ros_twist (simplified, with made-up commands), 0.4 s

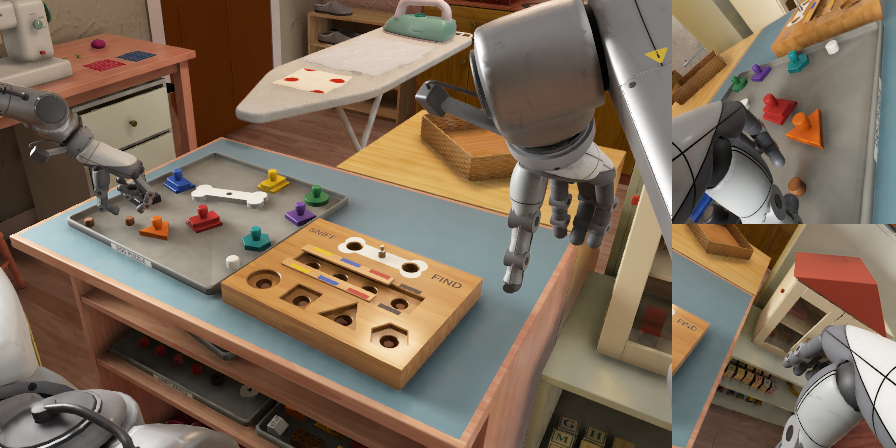R 529 -320 292, 0 0 -100, 100 0 0, 104, tips 9 -10 133, 25 112 135, 7 113 135, -11 113 131. L 477 487 32, 4 -4 -100, -78 62 -6, 18, tips 16 -26 122, 17 -75 124, 7 -47 80, -11 -43 71. Camera 33 -536 611, 61 61 -50, 71 -70 1

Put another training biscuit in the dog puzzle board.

right_twist: {linear: {x: 0.000, y: 0.000, z: 0.000}, angular: {x: 0.00, y: 0.00, z: 0.00}}
right_gripper: {position: 0.104}
right_thumb: {thumb_x: 0.000, thumb_y: 0.000, thumb_z: 0.000}
right_index: {index_x: 0.000, index_y: 0.000, index_z: 0.000}
right_middle: {middle_x: 0.000, middle_y: 0.000, middle_z: 0.000}
right_ring: {ring_x: 0.000, ring_y: 0.000, ring_z: 0.000}
left_twist: {linear: {x: 0.000, y: -0.003, z: -0.008}, angular: {x: 0.00, y: 0.00, z: 0.00}}
left_gripper: {position: 0.016}
left_thumb: {thumb_x: 0.002, thumb_y: -0.006, thumb_z: 0.000}
left_index: {index_x: 0.001, index_y: 0.006, index_z: 0.000}
left_middle: {middle_x: 0.000, middle_y: 0.000, middle_z: 0.000}
left_ring: {ring_x: 0.000, ring_y: 0.000, ring_z: 0.000}
